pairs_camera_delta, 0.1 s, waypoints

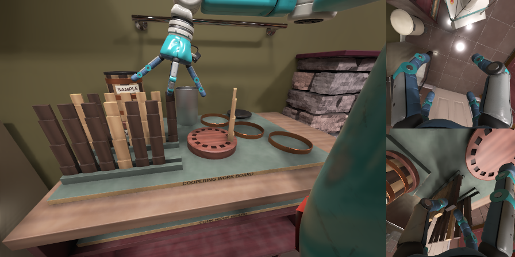R -65 -106 365, -25 90 36, 17 41 -90, 19, tips 0 -16 123, 96 0 109, 0 17 123, -94 0 111. L -420 57 -180, 0 90 45, 96 12 -25, 102, tips 0 58 123, 58 0 123, 0 -58 123, -58 0 123. Base. Head -46 26. Camera 255, 0 -90 -43

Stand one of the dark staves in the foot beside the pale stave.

R: position x=-1 y=+10 z=+4 rotation rx=-0.3 ry=+0.1 rz=+0.3 grip=-9 thumb thumb_x=+0 thumb_y=+4 thumb_z=+0 index index_x=+0 index_y=+0 index_z=+0 middle middle_x=+0 middle_y=-5 middle_z=+0 ring ring_x=-2 ring_y=+0 ring_z=-3 | L: position x=+0 y=+0 z=+0 grip=+1 thumb thumb_x=+0 thumb_y=+0 thumb_z=+0 index index_x=+0 index_y=+0 index_z=+1 middle middle_x=+0 middle_y=+0 middle_z=+1 ring ring_x=+0 ring_y=+0 ring_z=+1 | base forward=+0 left=+0 turn_left=+0.0 | head pan=+0.4 tilt=-0.1
